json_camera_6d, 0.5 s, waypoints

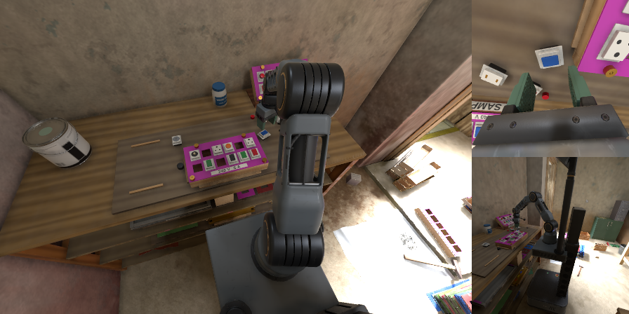R 131 -148 800, -2 57 82, -81 47 -35, 51. Base. Camera 677, 0 -57 -82
{"arm": {"position": [0.131, -0.148, 0.800], "rotation": [0.587, 0.669, -0.456, -0.810, 0.473, -0.347], "gripper": 0.051}, "base": [0.000, 0.000, 0.000]}

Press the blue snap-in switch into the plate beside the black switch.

{"arm": {"position": [0.131, -0.127, 0.829], "rotation": [0.590, 0.668, -0.454, -0.808, 0.478, -0.346], "gripper": 0.051}, "base": [0.000, 0.000, 0.000]}
